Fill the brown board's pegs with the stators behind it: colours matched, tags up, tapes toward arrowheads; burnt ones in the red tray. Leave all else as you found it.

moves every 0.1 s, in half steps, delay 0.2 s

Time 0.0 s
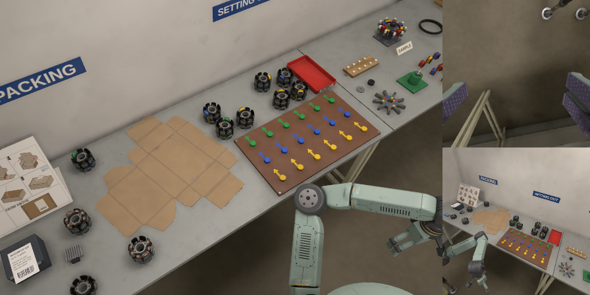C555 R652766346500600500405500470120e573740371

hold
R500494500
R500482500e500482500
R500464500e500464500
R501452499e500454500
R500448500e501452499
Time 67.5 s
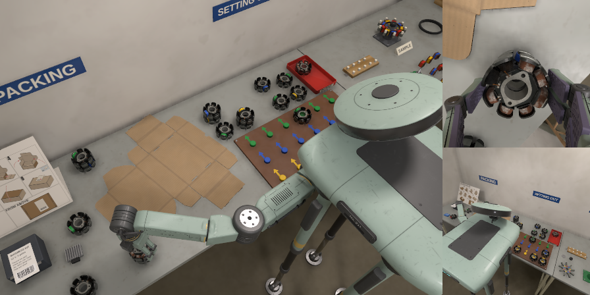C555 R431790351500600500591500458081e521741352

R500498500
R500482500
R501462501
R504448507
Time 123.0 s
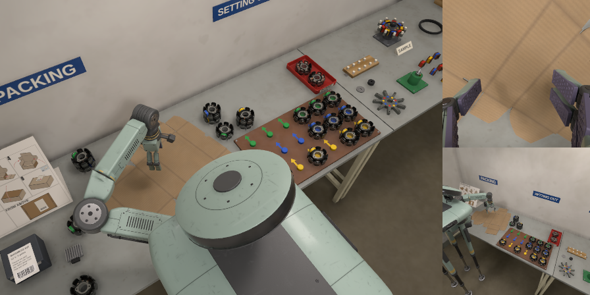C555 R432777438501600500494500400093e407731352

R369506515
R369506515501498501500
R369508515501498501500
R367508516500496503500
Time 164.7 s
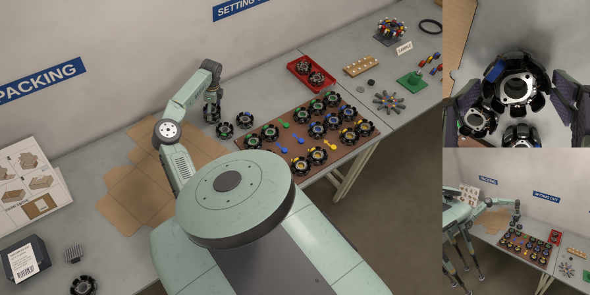C555 R492790510500600500527500596093e455730427

hold
hold
hold
hold
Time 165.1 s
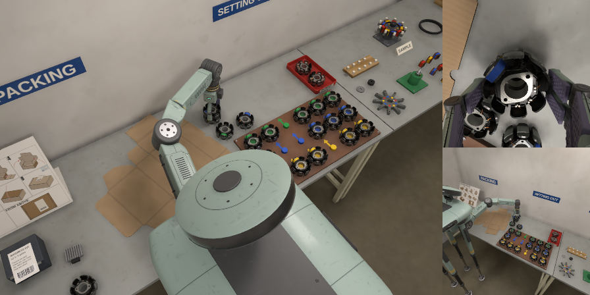C555 R492790510500600500527500596082e455730427

hold
R501498499
R510484493500506500500
R525468483500516500500
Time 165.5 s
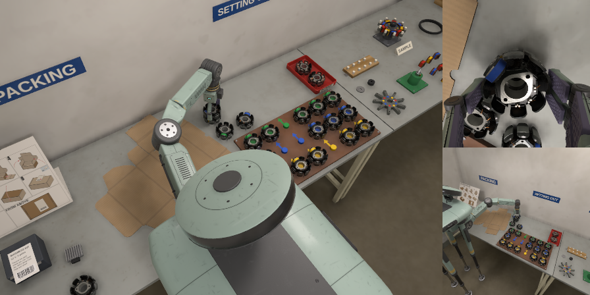C555 R492790510500600500527500596082e455730427

R557460464500534500500
R584464445500550500500
R605474432500560500500
R609486428500564500500
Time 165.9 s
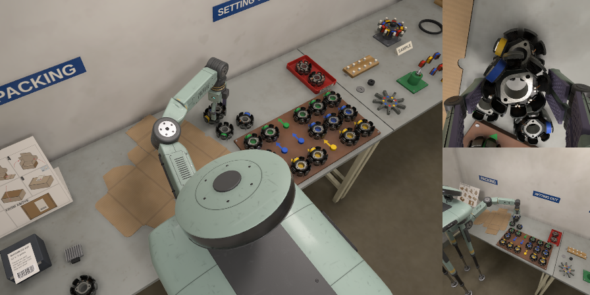C555 R501785504500600500544500590082e455727426

R613492426499566499500e520502511
R613494426499566499500e529506517
R612498428499566499500e538502518
R613500426500568500500
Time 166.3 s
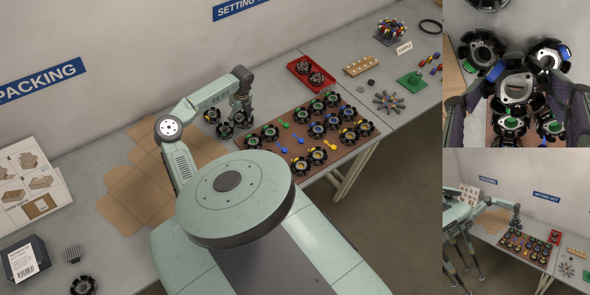C555 R524782489500600500580500559082e457724426

R612502428500566500500
R612504428499566499500
R611506429499564499500
R598508436500558500500
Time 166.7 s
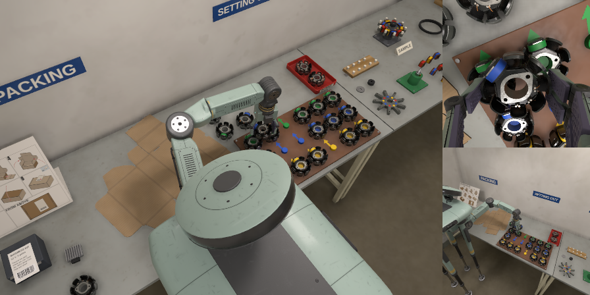C555 R549783473500600500599500512082e467724431

R577508449500544500500
R546506470500526500500
R521502487499512499500
hold
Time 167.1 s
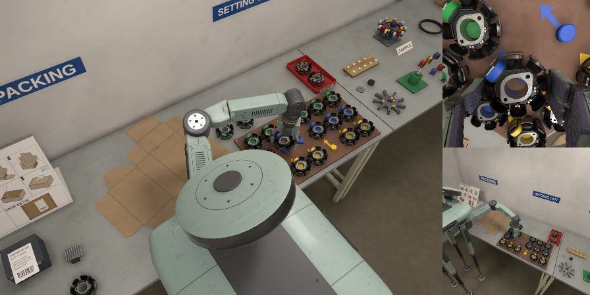C555 R569785460499600500596501473082e482726435

hold
hold
R499516499
R500536497
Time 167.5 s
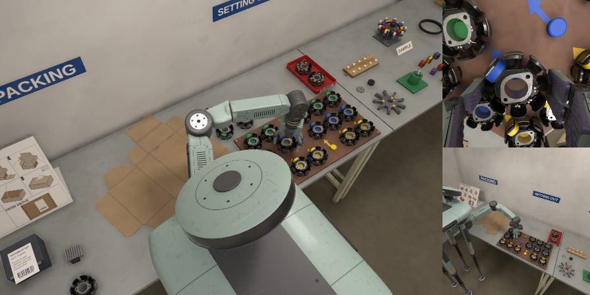C555 R570785459500600500596500471082e483726435

R500542497
R501532499
R500522500
R500518500
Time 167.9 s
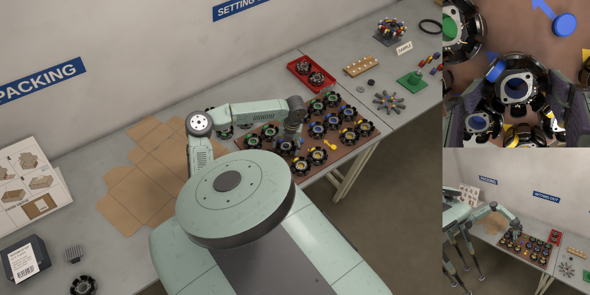C555 R570793459500600500596500471082e482730436

hold
R501502499
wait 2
R500502500500502500511
hold
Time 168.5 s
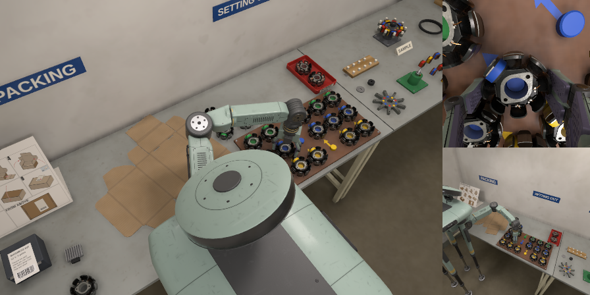C555 R570795459500600500596500472082e482731436

hold
hold
R500490500
R500472500
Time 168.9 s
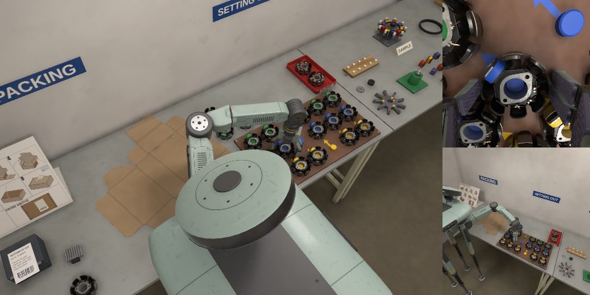C555 R570796459500600500596500471093e482731436

R500460500
R497458500500498500500
R485464507500492500500
R461480518500482500500
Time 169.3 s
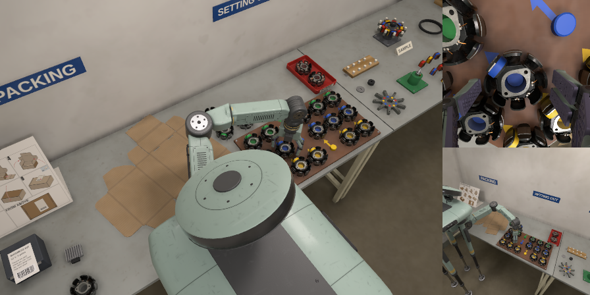C555 R570791459500600500596500471093e482729436

R430488532500468500500
R402490544500454500500
R385490550500448500500e416496474
R376494553500444500500
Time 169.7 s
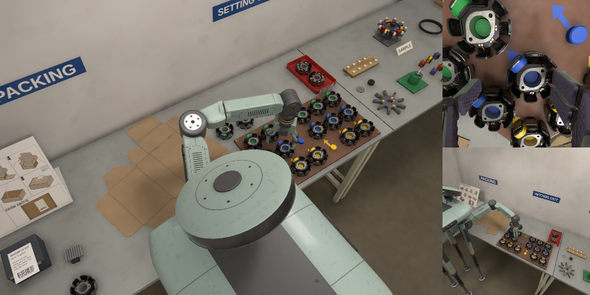C555 R559785464500600500599500489093e471725432

R374500556500442500500
R374504556499442501500
R382510553499446501500
R386520551501448501500
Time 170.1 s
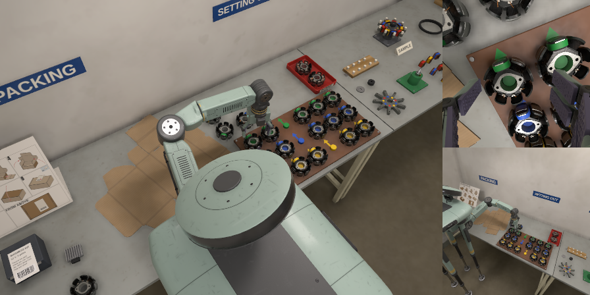C555 R532784476501600500595499531093e454724425

R402526544501456501500
R433524529500470500500
R463516518500482500500
R486508506
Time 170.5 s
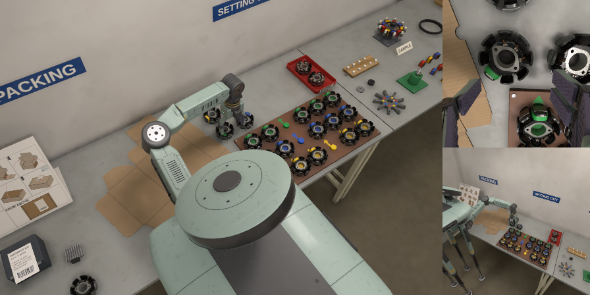C555 R509788485501600500578500562093e445726420

hold
hold
hold
hold
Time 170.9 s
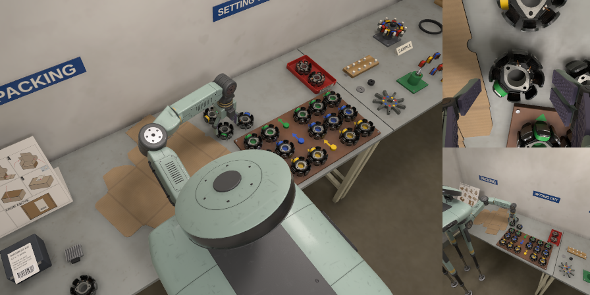C555 R506790487501600500575500566093e445727420

hold
hold
R501500499
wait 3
R503518500
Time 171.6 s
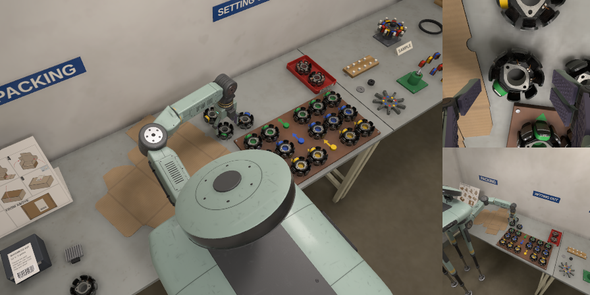C555 R506790487500600500575500566093e445727420

R503536500
R503542500
R500536500
R500518500
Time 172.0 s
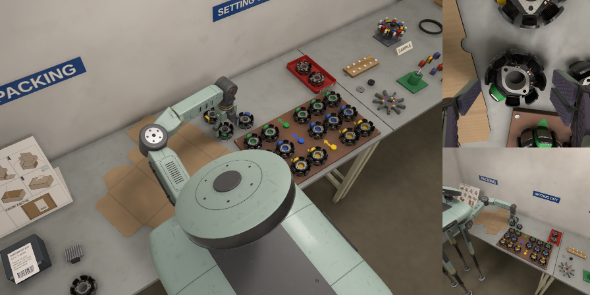C555 R506796487500600500575500566093e445729421

R500504500
R500500500
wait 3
R500500500500500500479
hold
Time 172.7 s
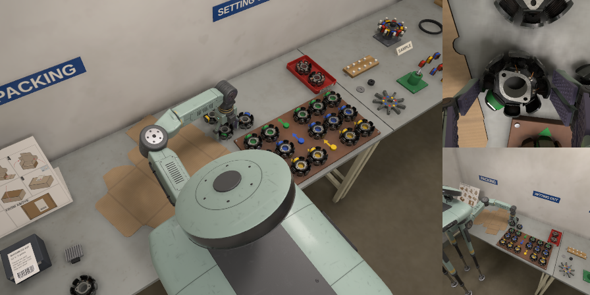C555 R507798487500600500575500566093e444730421

hold
hold
hold
hold
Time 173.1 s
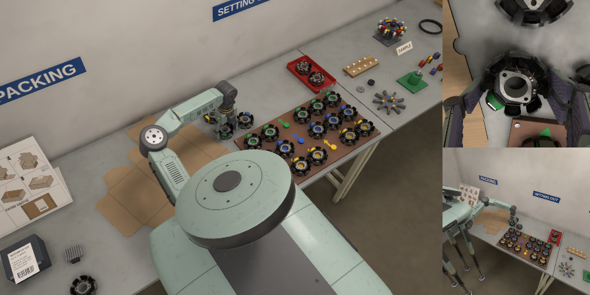C555 R506798487500600500575500566082e444730421

hold
hold
R500490500
R500472500
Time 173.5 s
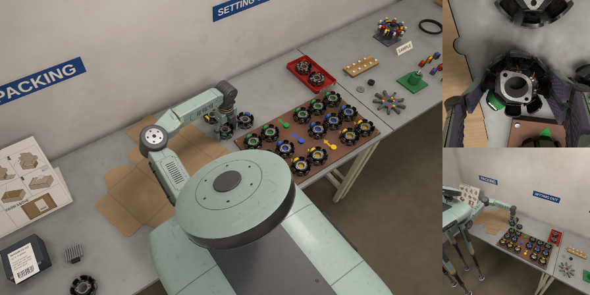C555 R507798487500600500575500566081e444730421

R504448501500504500500
R513432501500512500500
R531436502501530501500
R554456505501554501500
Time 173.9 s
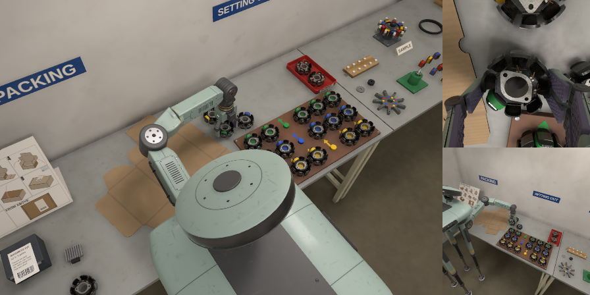C555 R507793487501600500576500565081e445728421

R572474506499572501500
R581486509499580501500
R586490509500586500500
R585494507501584499500
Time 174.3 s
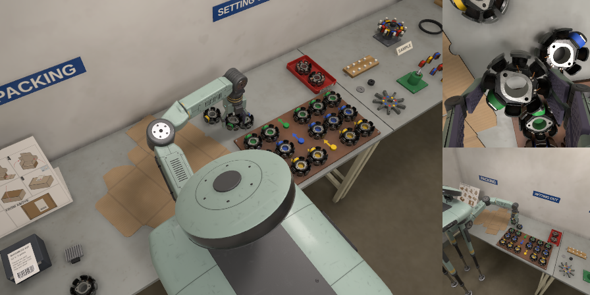C555 R520783488500600499597500526081e457726427

R588494507501588499500
R584496509500586500500
R586498509500588500500
R586500509501586499500
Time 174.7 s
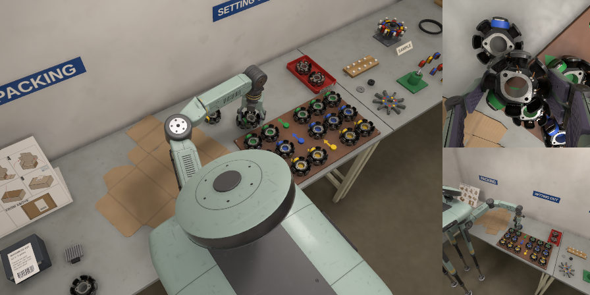C555 R536782490500600500596500471081e467728432

R588502507501588499500
R585504507501586499500
R584506509501584499500
R581506509501582499500
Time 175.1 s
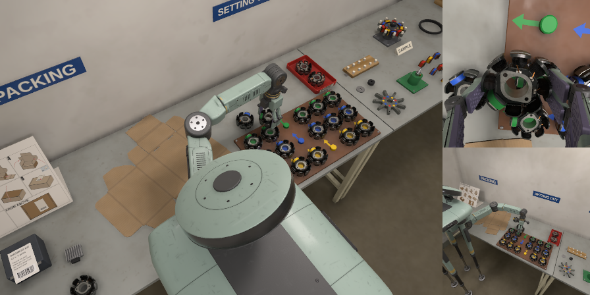C555 R557782492500600499551500414081e488732437

R569506506500570500500
R547506504501548501500
R525504502501528499500
R509500503501510499500
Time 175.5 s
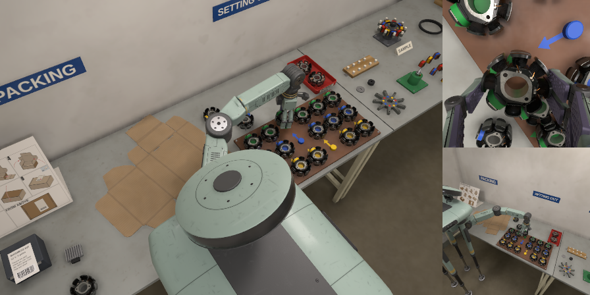C555 R572784493500600499503499400081e502734438

hold
hold
hold
hold
hold
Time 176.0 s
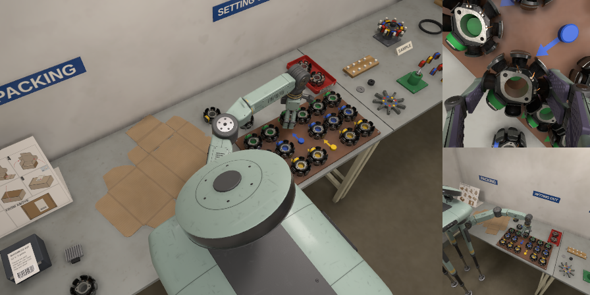C555 R575785494500600500490500400081e505735437

R499496499
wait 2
R500498500
hold
R500502500
R499518501
R497534500
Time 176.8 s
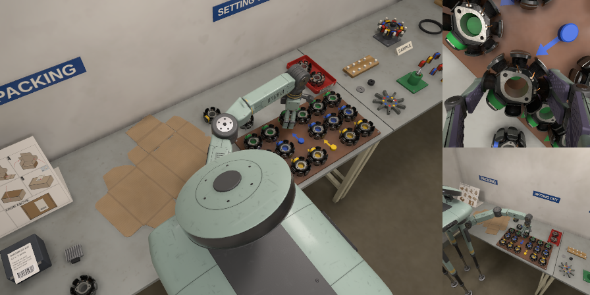C555 R575785494500600500490500400081e505735438

R497538500
R500532500
R500524500
R501518499
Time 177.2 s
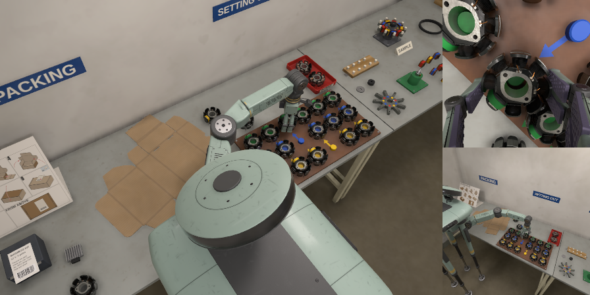C555 R574793494500600500490500400081e504739438

hold
R501500499
hold
hold
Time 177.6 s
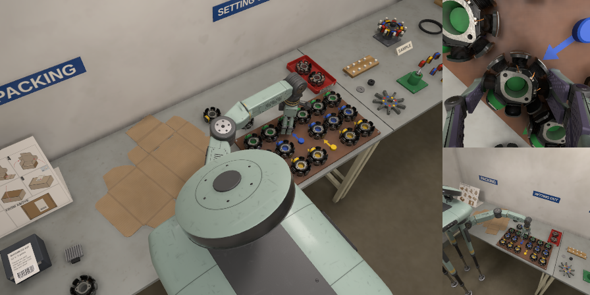C555 R574795494500600500491500400081e503740439

R501502499500502500511
hold
R501500499
hold
hold
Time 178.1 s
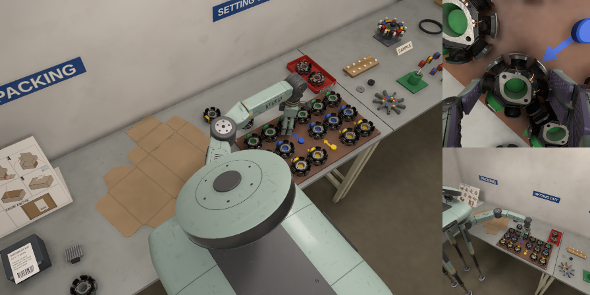C555 R575796494500600500490500401091e503740439

hold
R500490500
R500472500
R500460500
R500458500
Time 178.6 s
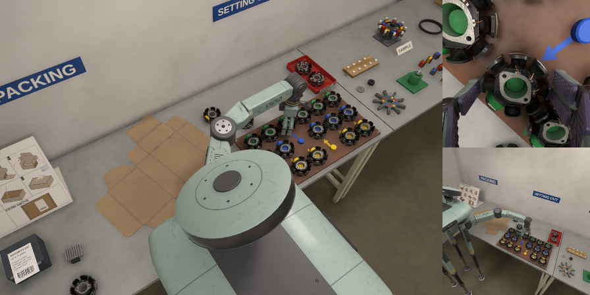C555 R574795494500600500490500401093e503740438

R494468500500502500500
R484482502500508500500
R459492508500522500500
R425494514500542500500
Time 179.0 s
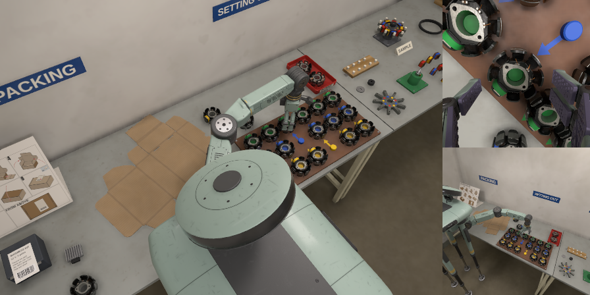C555 R574786494500600500489500401093e504736438

R397494520500558500500
R377496523500570500500
R376504522497572500500
R380516520497570500500
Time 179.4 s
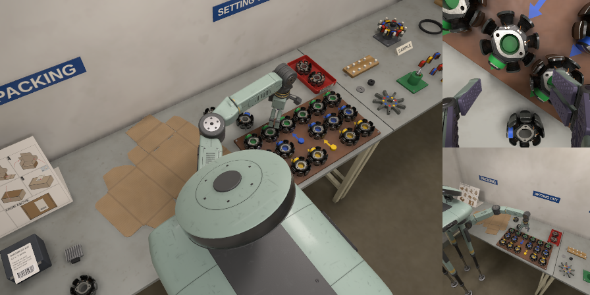C555 R556785497500600501455501411093e485735438

R397524517499560501500
R428524514500540500500
R463516506500522500500
R487508502
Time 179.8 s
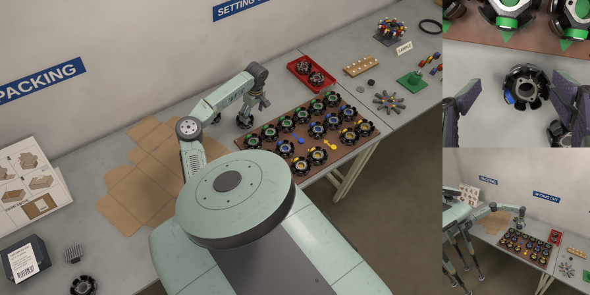C555 R534788501500600500422500438093e472737436

hold
hold
hold
hold
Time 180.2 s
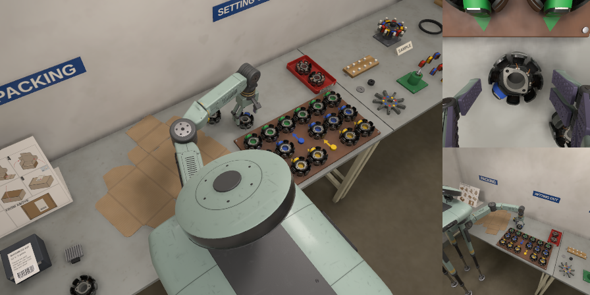C555 R529790502500600500416500446093e469738435

R499518501
R499538501
R499542501500502500500
R501532501
R500518500500500500500
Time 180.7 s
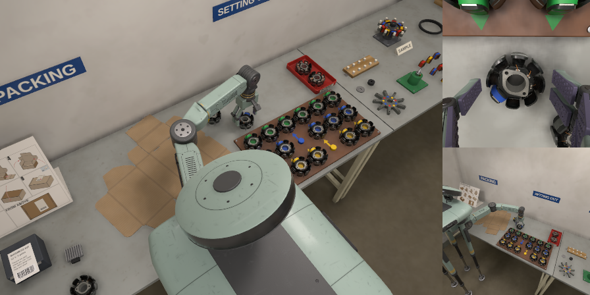C555 R529795502500600500416500446093e468741435

R500506500
hold
hold
R500500500500500500479
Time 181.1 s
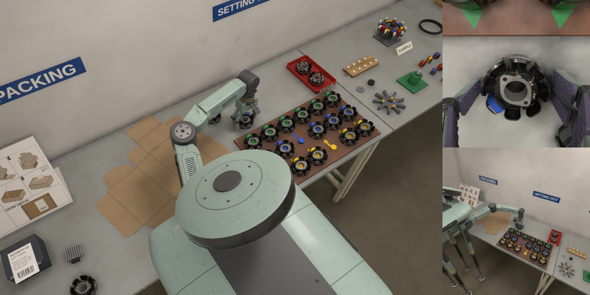C555 R529798502500600500416500446093e468743435

hold
hold
hold
hold
hold
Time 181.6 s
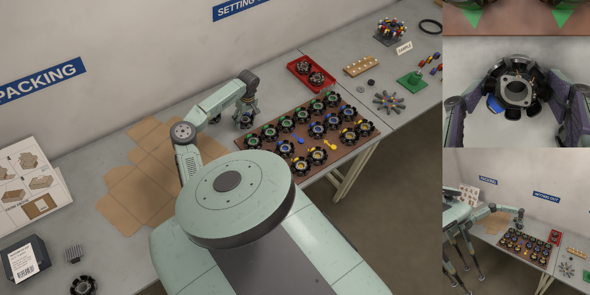C555 R529798502500600500416500446082e468743435

hold
hold
R500490500
R500470500
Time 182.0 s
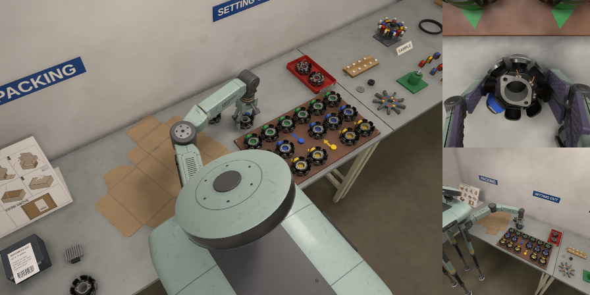C555 R529798502500600500416500446082e468743435

R511448494500496500500
R532430484500486500500
R563432469500474500500
R593450453500462500500
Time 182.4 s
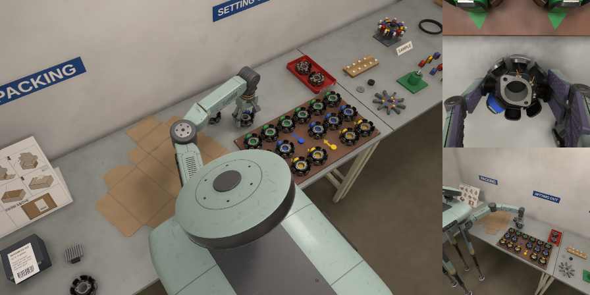C555 R530793502500600500416500445082e469740435

R610474445501454501500
R621486439500448500500
R624492439500448500500
R624500439500448500500e578500506
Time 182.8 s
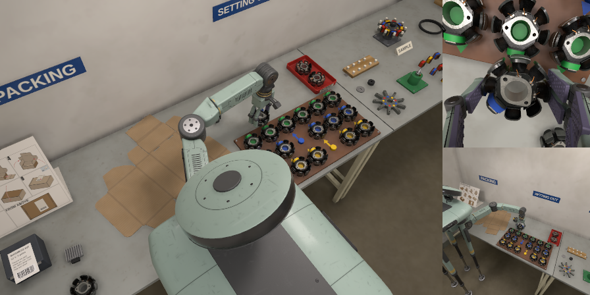C555 R551782491499600500437500422082e482733437

R615504442501448499500
R614508443500450497500
R593510453499460499500
R565510468500472500500
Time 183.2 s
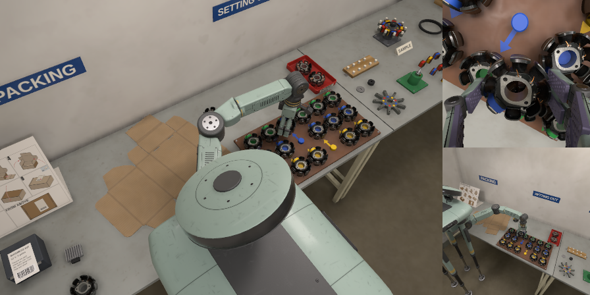C555 R577783478500600500472500404082e500732437

R537506482501482499500
R515500493
hold
hold
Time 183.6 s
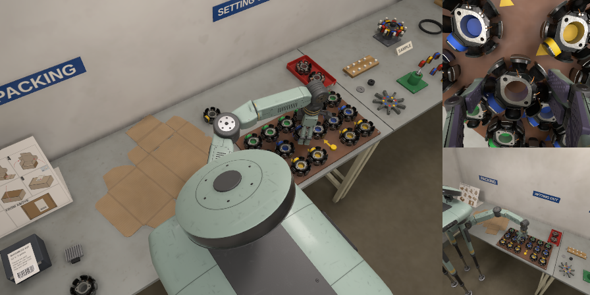C555 R590785472500600500490500400082e507733437

hold
R499518501
R499536501
R499540501
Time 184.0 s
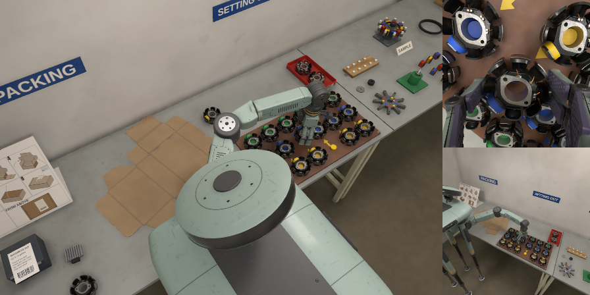C555 R590786472500600500491500400082e507734437

R500532500
R500524500
R500518500
hold
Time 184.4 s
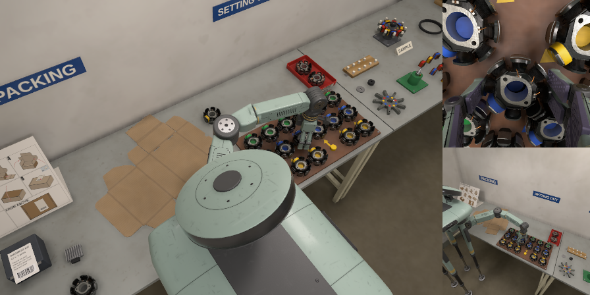C555 R590794472500600501491501400082e506737438

hold
hold
R501502499500500500511
hold
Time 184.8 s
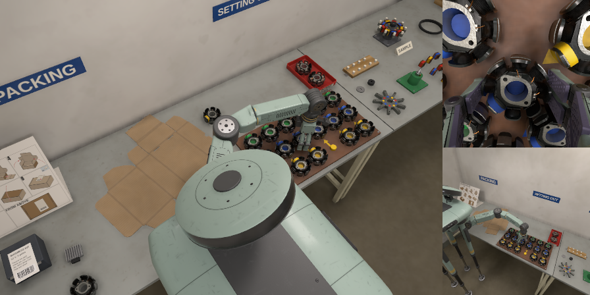C555 R590795472500600500491500400082e506738438

hold
hold
R500488500
R500472500
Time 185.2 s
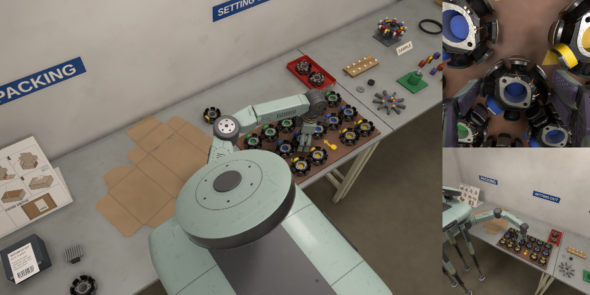C555 R590796472500600500491500400093e506738438

R500458500
R500456500
R494468500
R486484506
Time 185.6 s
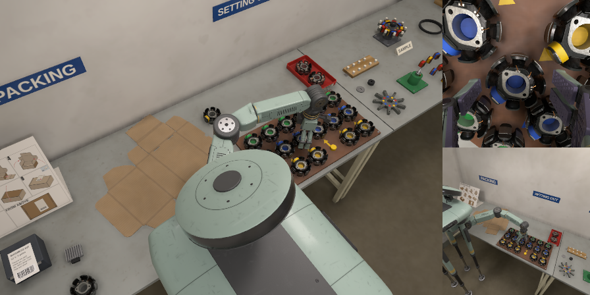C555 R590789472500600500491500400093e506736437

R462492516
R428492528
R397490540
R382488544
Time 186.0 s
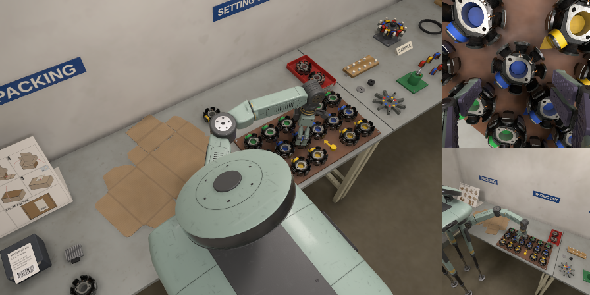C555 R581785475500600501491501400093e499733438

R378490546
R373492547499502501500
R376496547
R375498548
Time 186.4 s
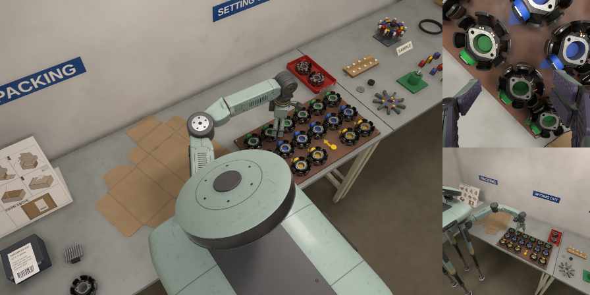C555 R555783485500600500490500401093e480732436

R375500548
R373502550500500500500
R375506548
R376510547
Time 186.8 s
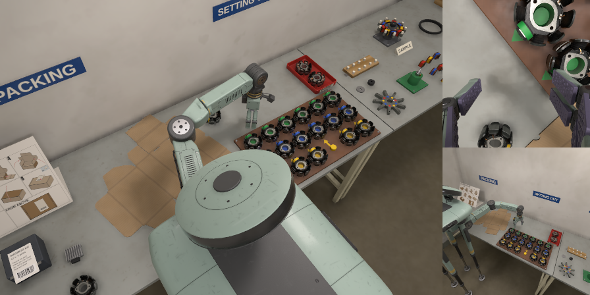C555 R528783496500600500490500401093e464733432

R380514546
R383522546
R403526537501502501500
R434524525
